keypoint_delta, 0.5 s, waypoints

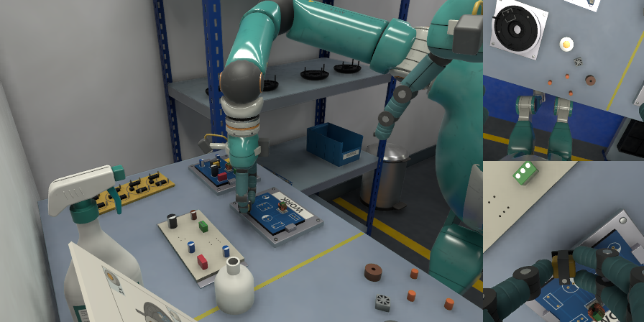R -5 375 580, 0 100 0, 11 0 99, 16, tips 0 -17 146, 12 16 147, -12 16 146. L 219 154 338, 0 100 0, -73 0 68, 126, tips 0 75 145, 12 -74 147, -12 -74 147. Camera 435, -1 44 90, 100 3 0

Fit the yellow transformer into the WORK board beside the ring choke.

R539507539515501518487501484t500504498i500497499m500497499 L500500500
